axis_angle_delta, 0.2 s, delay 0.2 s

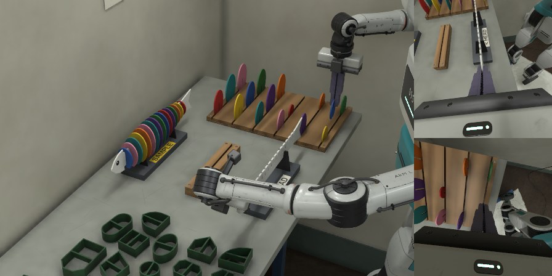R 257 -429 959, 0 -1 -100, -92 39 -1, 3. L 545 82 943, -29 -64 -71, -91 41 0, 3. Base. Camera 562 1424 2007, 4 -84 -54, -100 -5 0

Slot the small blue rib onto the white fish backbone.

right position: 6.0 9.8 3.1; rotation: 0.01 0.03 1.00 19.5; gripper: 0.0
left position: 0.0 0.0 -0.1; rotation: -0.72 0.32 -0.62 0.1; gripper: 0.0
base: 0.0 0.0 0.0
